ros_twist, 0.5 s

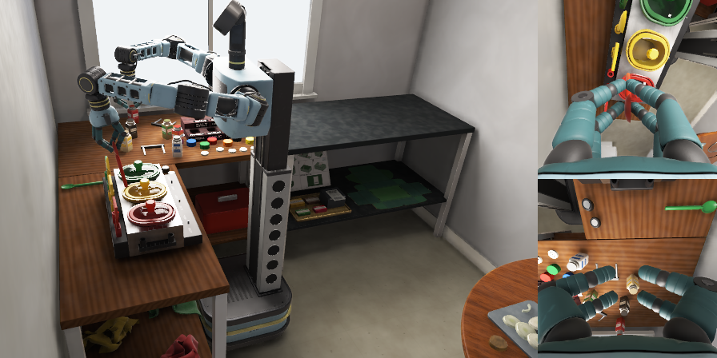R 419 -274 278, 0 3 -100, 100 0 0, 24, tips 19 -20 109, 19 20 109, -19 20 109, -19 -20 109. L 527 188 338, -15 -3 -99, -96 -25 15, 0, tips 19 4 131, 19 -9 130, -19 -11 131, -19 11 131. Base. Camera 576 1622 1013, -34 -80 -49, -93 35 6

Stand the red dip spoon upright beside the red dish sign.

right_twist: {linear: {x: 0.000, y: -0.002, z: 0.001}, angular: {x: 0.00, y: 0.00, z: 0.00}}
right_gripper: {position: 0.024}
right_thumb: {thumb_x: 0.000, thumb_y: 0.000, thumb_z: 0.000}
right_index: {index_x: 0.000, index_y: 0.000, index_z: 0.000}
right_middle: {middle_x: 0.000, middle_y: 0.000, middle_z: 0.000}
right_ring: {ring_x: 0.000, ring_y: 0.000, ring_z: 0.000}
left_twist: {linear: {x: 0.020, y: 0.057, z: -0.029}, angular: {x: 0.01, y: -0.13, z: -0.28}}
left_gripper: {position: 0.000}
left_thumb: {thumb_x: 0.000, thumb_y: 0.000, thumb_z: 0.000}
left_index: {index_x: 0.000, index_y: 0.000, index_z: 0.000}
left_middle: {middle_x: 0.000, middle_y: 0.000, middle_z: 0.000}
left_ring: {ring_x: 0.000, ring_y: 0.000, ring_z: 0.000}
cmd_vel: {linear: {x: 0.000, y: 0.000}, angular: {z: 0.000}}
